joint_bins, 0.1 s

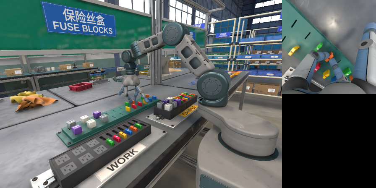R joints 37 -41 32 82 0 66 97, 637 -71 51, 0 0 -100, -5 -100 0, 6, tips 0 -12 158, 124 0 138, 0 13 159, -124 0 138. Torso joints 584. Base. Camera 69 504 326, 62 -73 -29, -77 -64 -4

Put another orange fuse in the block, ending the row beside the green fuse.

127 129 125 126 128 133 128 0 128 131 127 126 128 130 128 124 125 131 128 131 128 128 128 128
